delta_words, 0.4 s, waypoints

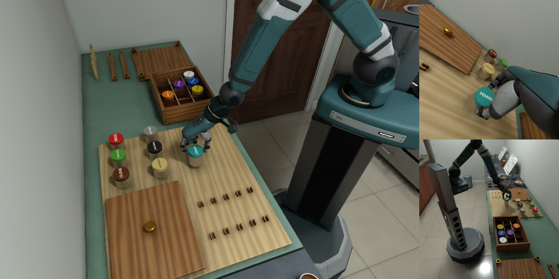R -43 672 644, 0 100 0, -99 0 -12, 30, tips 15 15 124, 15 77 126, 6 44 69. Base. Camera 767, 0 70 72, 100 -1 0

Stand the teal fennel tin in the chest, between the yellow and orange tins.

R left 5 up 69 away 31 cw 4 close 15t500505500i500495499m500501498
